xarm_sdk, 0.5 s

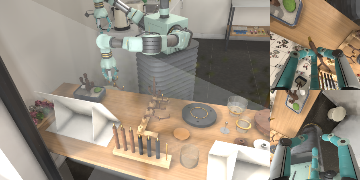R 400 -197 1160, 1 0 -100, -72 -70 -1, 46, tips 0 -31 147, 27 16 146, -27 15 147. L 514 115 961, 0 0 -100, -99 -14 0, 5, tips 0 15 145, 5 -6 142, -6 -6 142. Base. Camera 859 1099 1577, -37 -73 -57, -86 50 -8
right.set_servo_cartesian([400.3, -197.3, 1160.0, -179.7, -0.1, -45.8])
right.set_gripper_position(274)
right.move_thumb(0.0, -30.8, 146.6)
right.move_index(27.0, 15.7, 146.3)
right.move_middle(-26.7, 15.2, 146.8)
left.set_servo_cartesian([514.5, 115.2, 960.9, 180.0, -0.1, -82.1])
left.set_gripper_position(28)
left.move_thumb(0.0, 14.8, 145.4)
left.move_index(4.7, -6.3, 141.6)
left.move_middle(-5.6, -6.2, 142.1)
base.move(0.0, 0.0, 0.0)

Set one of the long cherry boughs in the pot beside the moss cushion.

right.set_servo_cartesian([401.4, -198.2, 1159.4, -179.7, 0.0, -45.8])
right.set_gripper_position(275)
right.move_thumb(0.0, -30.9, 146.6)
right.move_index(26.6, 15.4, 146.2)
right.move_middle(-26.6, 15.1, 146.7)
left.set_servo_cartesian([515.3, 113.9, 960.5, 179.9, 0.0, -82.1])
left.set_gripper_position(103)
left.move_thumb(0.0, -11.8, 128.6)
left.move_index(-17.7, 9.6, 121.9)
left.move_middle(17.2, 9.6, 121.4)
base.move(28.8, -59.4, 4.6)
